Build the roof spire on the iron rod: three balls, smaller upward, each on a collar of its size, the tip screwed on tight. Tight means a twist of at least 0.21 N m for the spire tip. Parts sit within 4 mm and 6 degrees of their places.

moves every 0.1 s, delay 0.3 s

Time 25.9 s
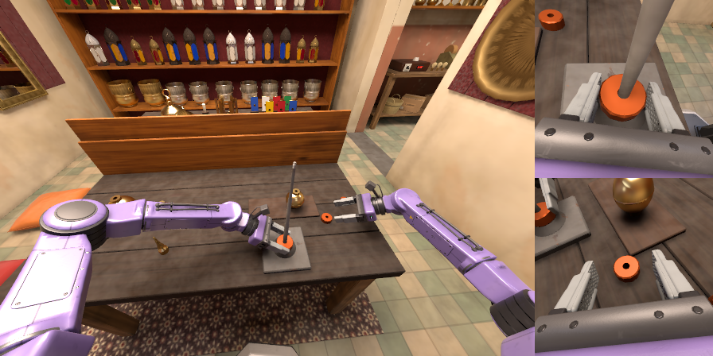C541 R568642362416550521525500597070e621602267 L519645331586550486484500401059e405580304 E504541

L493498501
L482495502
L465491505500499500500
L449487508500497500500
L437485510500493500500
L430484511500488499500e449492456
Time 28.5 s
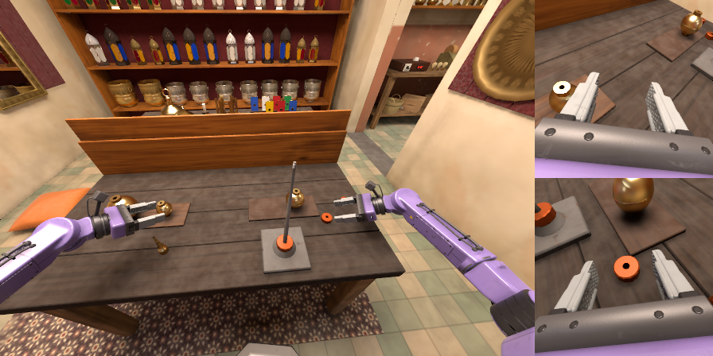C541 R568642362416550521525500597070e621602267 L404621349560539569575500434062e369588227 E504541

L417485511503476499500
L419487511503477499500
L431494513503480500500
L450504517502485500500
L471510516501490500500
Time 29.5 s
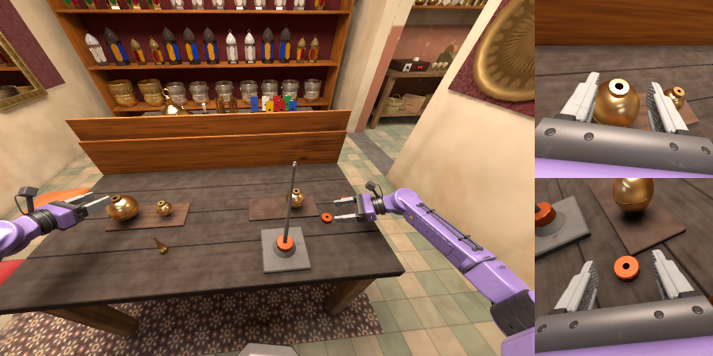C542 R568642362416550521525500597070e621602267 L357617359523534591597500475062e368588229 E504541

L503507508
L505512515
L506517521
L506518523
L506517521
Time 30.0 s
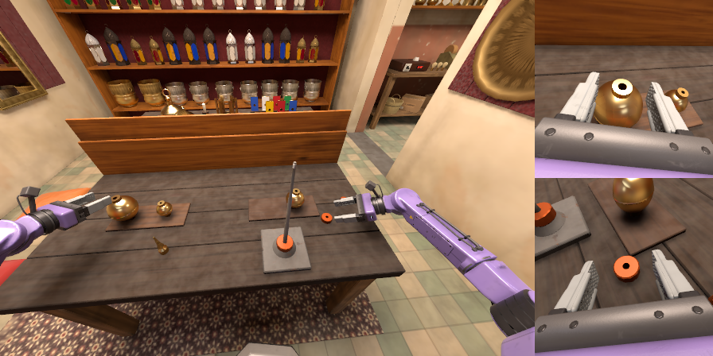C541 R568642362416550522525500597070e621602267 L357618360523534591597500476062e368588230 E504541

L505514517
L503509511
hold
hold
hold
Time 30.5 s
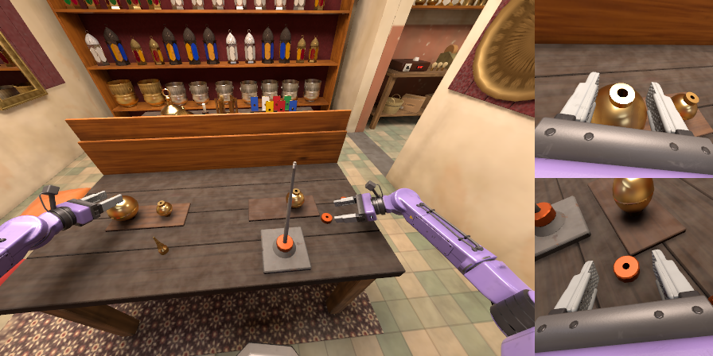C541 R568642362416550521525500597070e621602267 L359624367523534591597500476062e367588238 E504541

hold
L501500500500500500460
L501500500500500500460
L500500500500500500460
L500500500500500500490
L500498500500500500490
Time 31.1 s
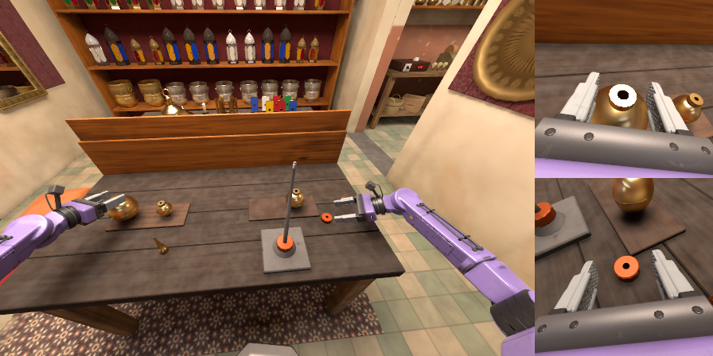C541 R568642362416550521525500597070e621602267 L359625368523534591597500476038e367588239 E504541

L500488500500500500490
L501475500500501500500
L505458499500502500500
L511447497500504500500
L526444494501508500500
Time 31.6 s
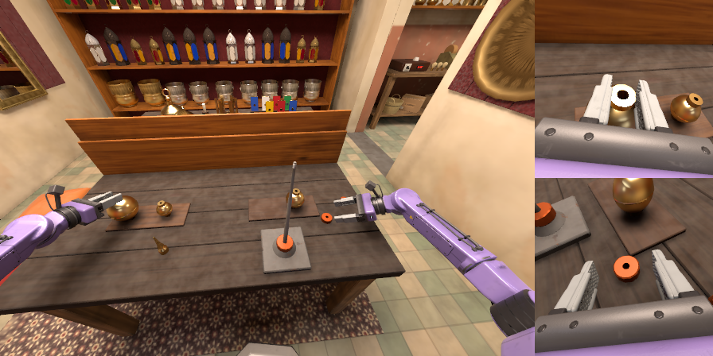C542 R568642362416550521525500597070e621602267 L360624368523534591597500476031e367587238 E504541

L542446491501512500500
L555451489501516500500
L564455487501518500500
L568457486501520500500
L569458485501520500500
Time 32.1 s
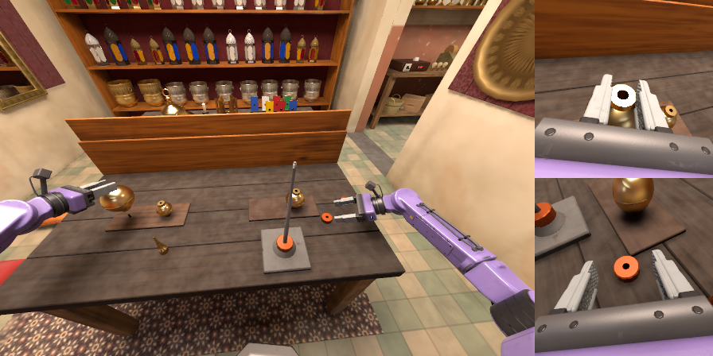C541 R568642362416550521525500597070e621602267 L367606367530534589595500468031e367585235 E504541

L569458485500521500500
L570458484500521500500
L570458484500521500500
L570458484501521500500
L570458484501521500500
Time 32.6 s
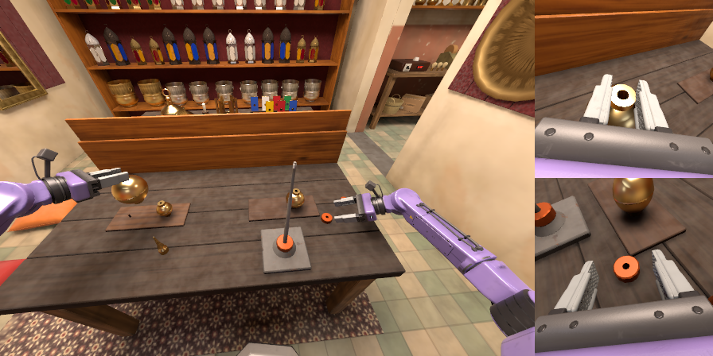C541 R568642362416550521525500597070e621602267 L391590362551534579584500446031e367584235 E504541

L569459483501521500500
L569459483501521500500
L569459483500521500500
L568458483500521500500
L567458483500520499500
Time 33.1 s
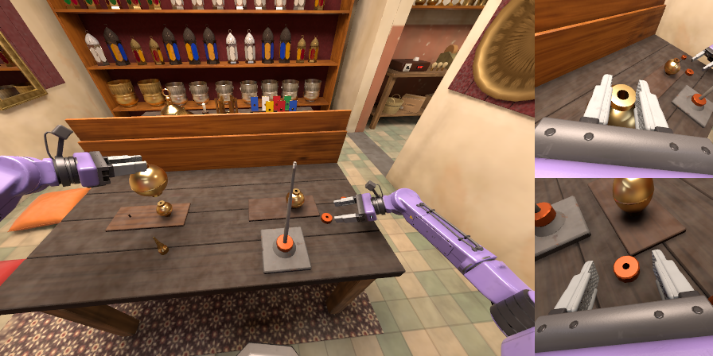C541 R568642362416550521525500597070e621602267 L417575356570535563567500426031e367581243 E504541

L567459483501520499500
L566459482501520499500
L566459482501520500500
L566459482500521500500
L566459482500521500500
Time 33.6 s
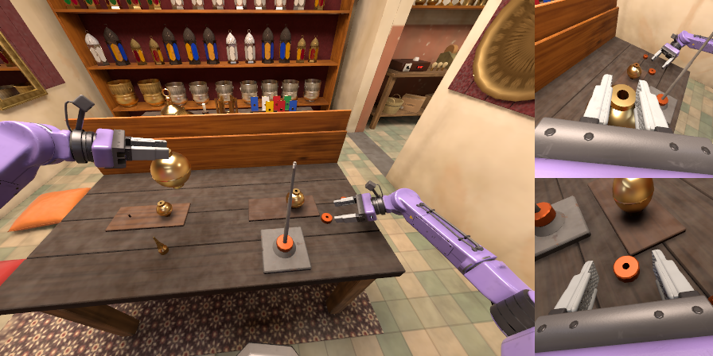C541 R568642362416550521525500597070e621602267 L442560349584534543545500411031e368574256 E504541

L566459482500520500500
L566459482500520499500
L565459482501520500500
L565459482500520499500
L564460482501520500500e541471543
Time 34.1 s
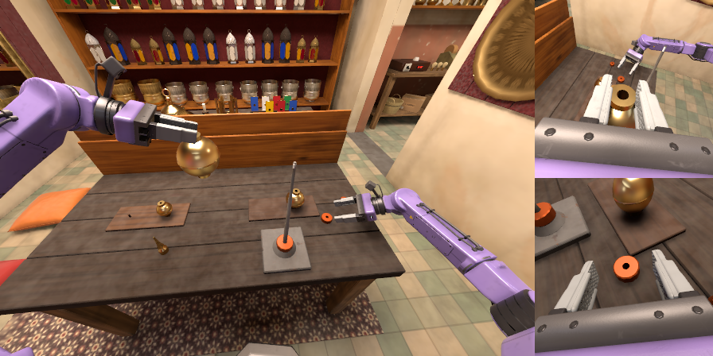C542 R568642362416550521525500597070e621602267 L467546343592535519520500402031e376563271 E504541

L563463483500518499500
L562468484500516499500
L559476485500513499500
L556484487500509499500
L552492489500506500500e532488519
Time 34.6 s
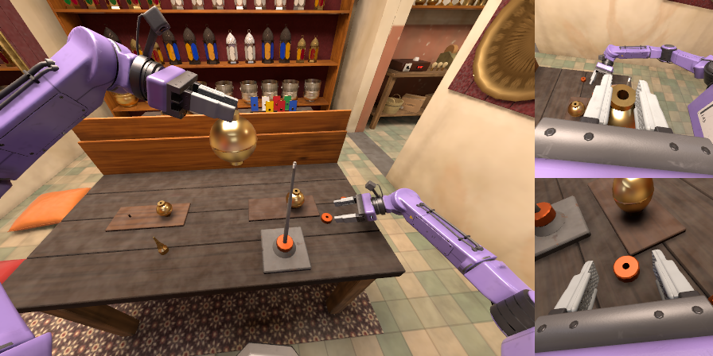C541 R567642362416550521525500597070e621602267 L490531336594535495495500400031e390552287 E504541

L548498490
L542502492
L536503494
L525503495
hold
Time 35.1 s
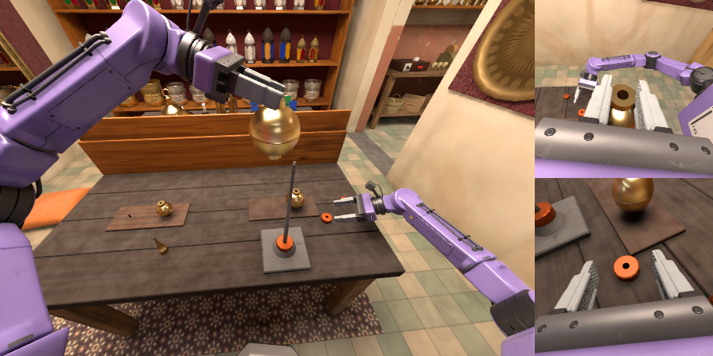C541 R567642362416550521525500597070e621602267 L511526332593535485484500401031e403546294 E504541

hold
hold
hold
L499505500500500499500
L499510500
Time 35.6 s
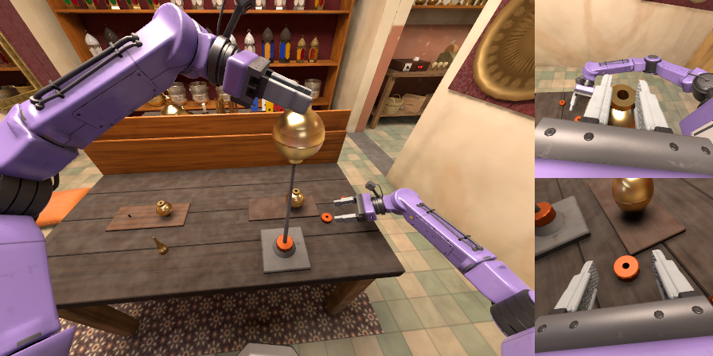C541 R567642362416550521525500597070e621602267 L519527331593535485484500401031e406545295 E504541

L499516500
L499519500
L499523500
L500528499e492514502
L500534499e490517502
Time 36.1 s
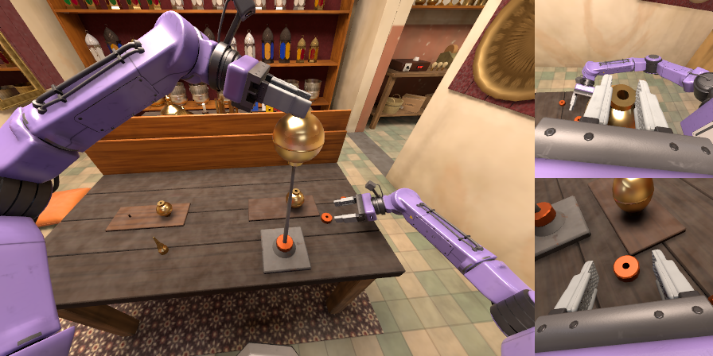C541 R567642362416550521525500597070e621602267 L518530331593534485484500401031e404547295 E504541

L500541499e489519502
L500551499e487522502
L499560499e487525502
L500567499e487528502
L499571499e488530502
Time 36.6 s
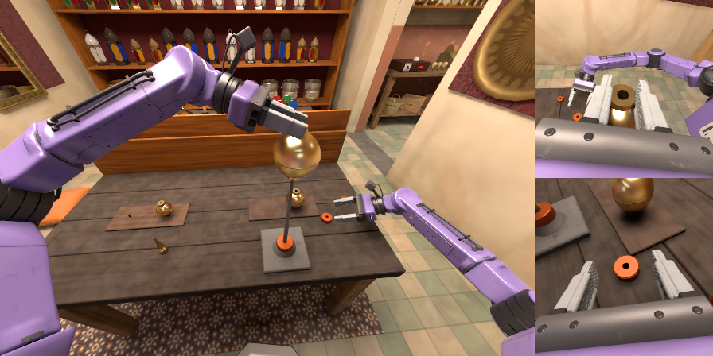C541 R567642362416550521525500597070e621602267 L519542331593534485484500401031e400552296 E504541

L499572499e490531502
L499572499e490531501
L499572499e493532502
L500572499e495530502
L500573499e496533502
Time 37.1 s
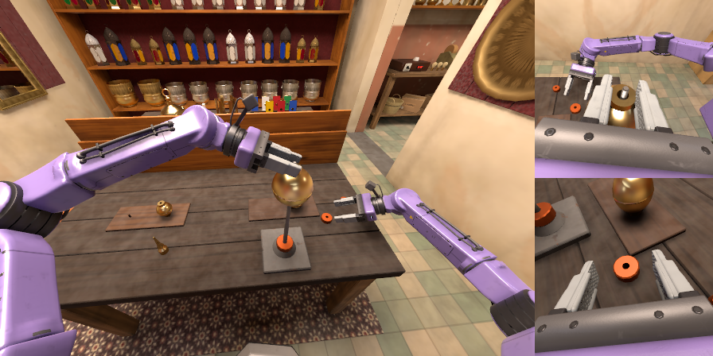C541 R568642362416550521525500597070e621602267 L519567331593534485484500401031e396564297 E504541

L500572499
L499569499
L499563499
L499551499
L500538499
